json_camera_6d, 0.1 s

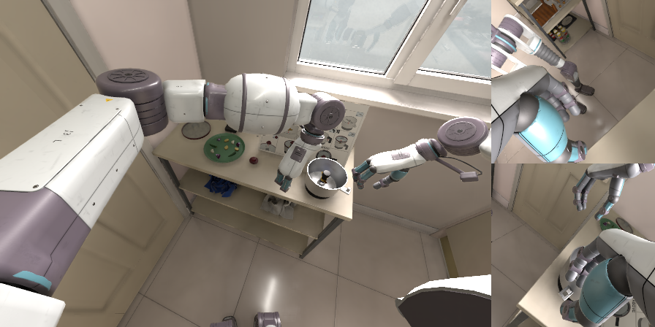R 429 70 636, 0 62 78, -98 -16 13, 33, tips 22 31 153, 34 84 154, 9 85 154. L 154 43 648, 15 44 88, 54 -79 30, 43, tips 22 -26 153, 34 -90 155, 9 -90 154. Base. Camera 1523, 0 -63 -78
{"right": {"position": [0.429, 0.070, 0.636], "rotation": [-0.203, 0.766, -0.610, -0.979, -0.159, 0.126], "gripper": 0.033, "thumb": [0.022, 0.031, 0.153], "index": [0.034, 0.084, 0.154], "middle": [0.009, 0.085, 0.154]}, "left": {"position": [0.154, 0.043, 0.648], "rotation": [-0.827, -0.434, 0.358, 0.542, -0.786, 0.299], "gripper": 0.043, "thumb": [0.022, -0.026, 0.153], "index": [0.034, -0.090, 0.155], "middle": [0.009, -0.090, 0.154]}, "base": [0.000, 0.000, 0.000]}

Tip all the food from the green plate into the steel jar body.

{"right": {"position": [0.429, 0.070, 0.636], "rotation": [-0.203, 0.766, -0.610, -0.979, -0.159, 0.126], "gripper": 0.033, "thumb": [0.022, 0.031, 0.153], "index": [0.034, 0.084, 0.154], "middle": [0.009, 0.085, 0.154]}, "left": {"position": [0.154, 0.043, 0.648], "rotation": [-0.827, -0.434, 0.358, 0.542, -0.786, 0.298], "gripper": 0.057, "thumb": [0.021, -0.004, 0.155], "index": [0.029, -0.112, 0.157], "middle": [0.007, -0.061, 0.129]}, "base": [0.000, 0.000, 0.000]}
